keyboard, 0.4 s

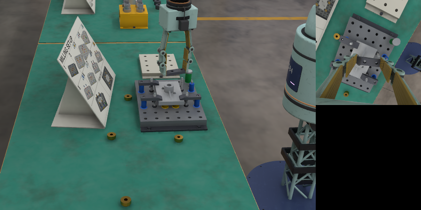R 91 766 1603, -1 100 -1, 92 1 38, 79. Camera 904, 2 50 86, 100 -3 0

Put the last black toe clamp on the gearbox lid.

> d38 f18 w25 e14 x10
